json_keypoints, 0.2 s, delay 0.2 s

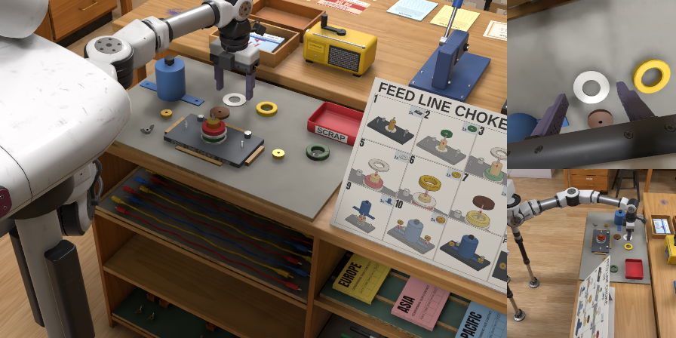R 906 170 45, 0 0 -100, 11 -99 0, 73. Base. Camera -223 -704 929, 64 46 -62, 59 -80 2
{"arm": {"points": [905.5, 169.4, 164.9, 901.0, 216.0, 45.0, 911.0, 123.5, 44.7]}, "base": [0.0, 0.0, 0.000]}

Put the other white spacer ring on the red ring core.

{"arm": {"points": [906.7, 169.3, 145.0, 902.0, 215.8, 25.1, 912.1, 123.4, 24.9]}}
